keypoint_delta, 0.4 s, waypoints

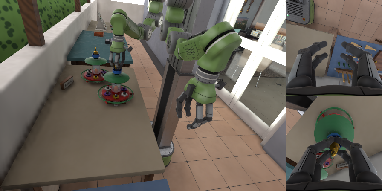R -105 377 868, 0 100 1, -45 0 -90, 0, tips 19 -5 146, 18 6 146, -18 7 145, -18 -4 146. L 199 327 394, 0 100 0, 39 0 -92, 36, tips 18 26 147, 18 -26 147, -18 -26 147, -18 26 147. Base. Camera 611, 7 54 84, 99 -13 0

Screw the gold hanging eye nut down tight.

R500500499510499490490499513t499512494i500482491m500483491r500517491 L500500500t500500500i500500500m500500500r500500500 B500500500
